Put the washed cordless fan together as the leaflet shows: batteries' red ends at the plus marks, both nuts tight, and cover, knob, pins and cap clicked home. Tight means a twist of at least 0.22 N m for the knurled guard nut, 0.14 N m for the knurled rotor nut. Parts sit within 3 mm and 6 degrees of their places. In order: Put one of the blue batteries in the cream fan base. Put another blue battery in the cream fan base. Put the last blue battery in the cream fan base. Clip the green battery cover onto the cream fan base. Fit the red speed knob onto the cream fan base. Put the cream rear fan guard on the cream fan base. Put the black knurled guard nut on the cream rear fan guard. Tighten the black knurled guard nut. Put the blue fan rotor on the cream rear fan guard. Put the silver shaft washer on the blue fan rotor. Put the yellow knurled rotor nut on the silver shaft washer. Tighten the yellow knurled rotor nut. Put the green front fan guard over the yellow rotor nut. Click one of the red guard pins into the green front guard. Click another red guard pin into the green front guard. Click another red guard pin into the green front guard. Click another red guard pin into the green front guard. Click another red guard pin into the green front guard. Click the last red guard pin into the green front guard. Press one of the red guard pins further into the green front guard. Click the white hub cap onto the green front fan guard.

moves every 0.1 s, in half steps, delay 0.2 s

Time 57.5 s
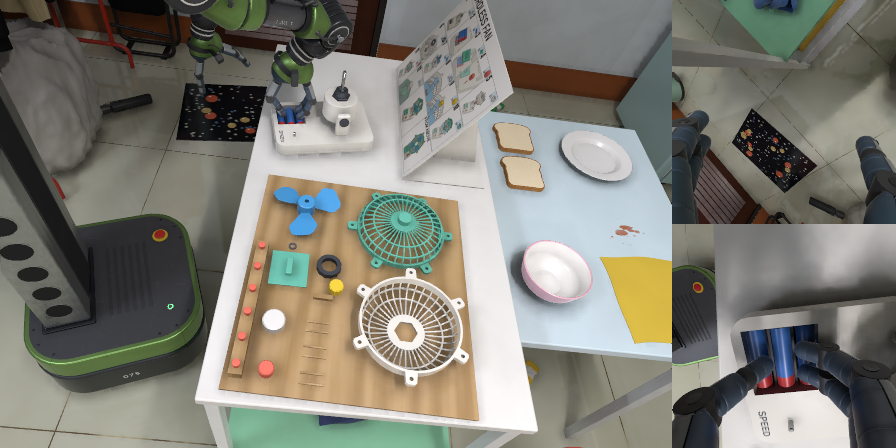C552 R501680476501600499599499517020t500481644i512518646m488519646e459583431 L450710546532592522424539448126t500575645i512426647m488426647e385604504

R498464499t500500501m500499500
R498462499i500499500m500499500
R497464497i500499500m500500501
R499470497
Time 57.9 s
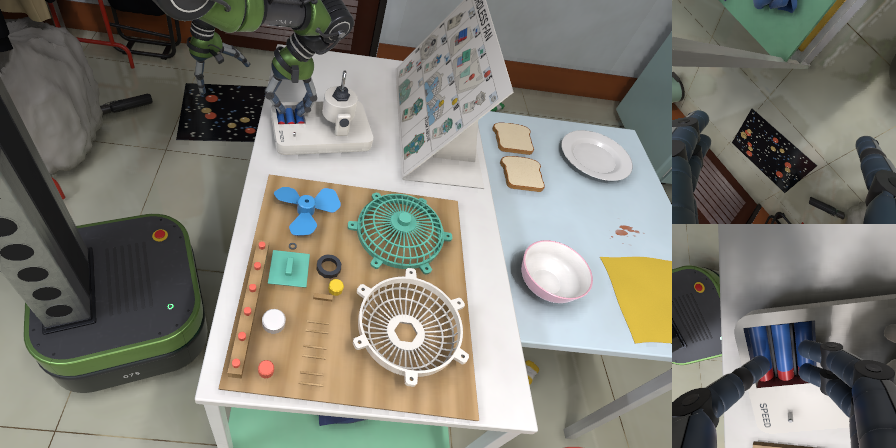C552 R501676476501600499599500517025t500479645i512521647m488520646e456586429 L450710546532592522424538448126t500575645i512426647m488426647e385604504

Rt500499500
hold
hold
hold
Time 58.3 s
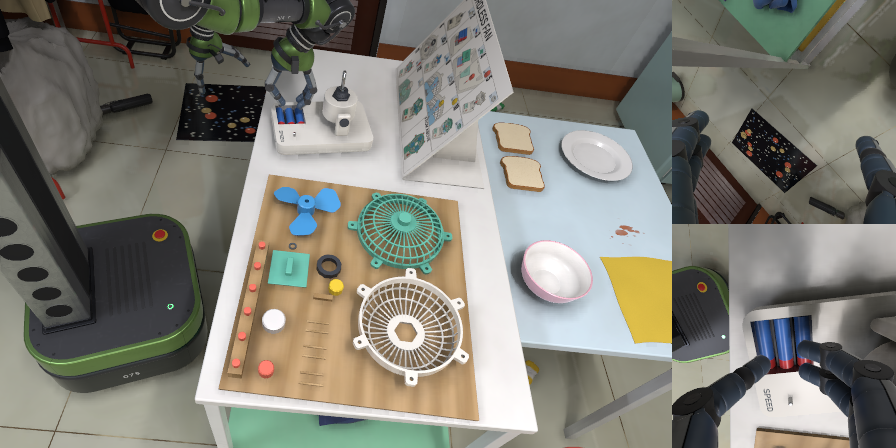C552 R501671476501600499599499517025t500479645i512521647m488520647e454587428 L450710546532592522424539448126t500575645i512426647m488426647e385604504

R499492496506502496500
R498484493510504489500
R496480488517506483500
R495480483521508478500
R497476467523520476500
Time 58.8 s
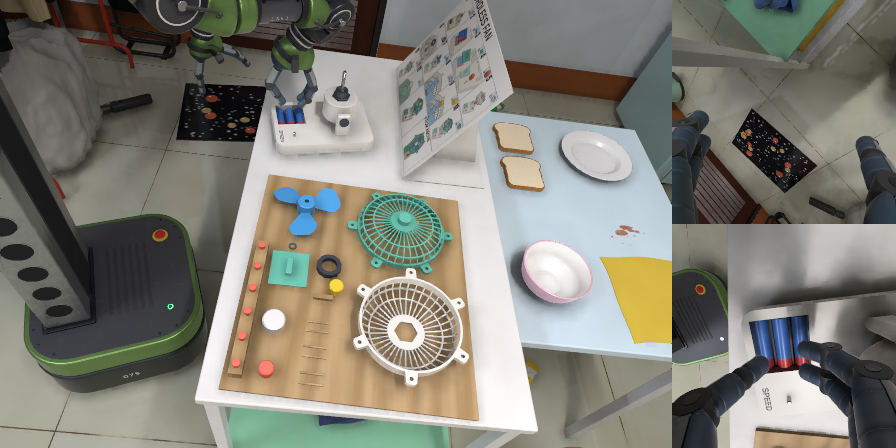C552 R501670476504600503599495515025t500478645i512521647m488520647e450591424 L450710546532592522424538448126t500575645i512426647m488426647e385604504

R500472447524536481500
R502470422520556490500
R503472406516570502500
R506478398511580510500
